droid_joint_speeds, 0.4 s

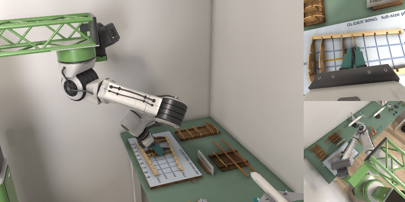R joints 44 82 -129 140 -161 84 111, 649 50 39, 59 0 -81, 0 -100 0, 13. Torso joints 445. Base. Camera 282 -1172 841, 25 89 -39, 96 -29 -5

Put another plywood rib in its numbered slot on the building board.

[0.01, 0.05, 0.08, 0.06, 0.09, 0.03, -0.02, 0.86, 0.001, 0.000, 0.000, 0.000]
